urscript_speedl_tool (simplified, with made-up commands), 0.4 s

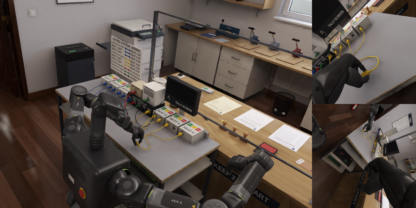R 444 868 928, 25 94 23, -66 0 75, 20, tips 15 22 124, 15 72 125, 6 43 74, -10 40 66, -21 39 59. L -22 1041 1339, 1 100 -1, -77 0 -64, 4, tips 15 -34 124, 16 -59 125, 7 -46 63, -10 -42 56, -22 -41 51. Base. Camera 1941, 4 49 87, 100 -9 0

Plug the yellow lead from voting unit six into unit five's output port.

right: speedl(in_tool([0.000, 0.000, 0.000, 0.00, 0.00, 0.00]), a=5)
right: rq_move(202)
right: set_thumb([0.000, 0.000, 0.000])
right: set_index([0.000, 0.000, 0.000])
right: set_middle([0.000, 0.000, 0.000])
right: set_ring([0.000, 0.000, 0.000])
right: set_little([0.000, 0.000, 0.000])
left: speedl(in_tool([0.030, -0.008, 0.029, -0.01, 0.02, 0.54]), a=5)
left: rq_move(255)
left: set_thumb([0.000, 0.000, 0.000])
left: set_index([0.000, 0.000, 0.000])
left: set_middle([0.000, 0.000, 0.000])
left: set_ring([0.000, 0.000, 0.000])
left: set_little([0.000, 0.000, 0.000])
set_base([0.000, 0.000, 0.000])
